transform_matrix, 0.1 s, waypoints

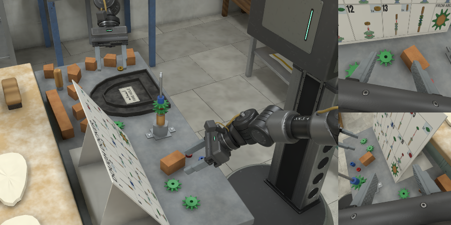R 623 -226 246, 32 70 -64, 91 -41 0, 66. L 559 110 92, 63 -43 -65, -57 -82 0, 66. Base. Camera 1104 833 985, -43 -65 -62, -84 54 2
right matrix: 0.263 0.912 0.316 0.623 0.581 -0.411 0.703 -0.226 0.771 -0.001 -0.637 0.246; gripper: 0.066
left matrix: 0.535 -0.566 0.627 0.559 -0.366 -0.824 -0.432 0.110 0.761 0.001 -0.648 0.092; gripper: 0.066
base: 0.000 0.000 0.000

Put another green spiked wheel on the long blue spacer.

right matrix: 0.263 0.912 0.316 0.623 0.580 -0.411 0.703 -0.226 0.771 -0.002 -0.637 0.247
left matrix: 0.539 -0.549 0.639 0.573 -0.354 -0.836 -0.420 0.145 0.765 0.000 -0.645 0.081
base: 0.001 0.000 0.000
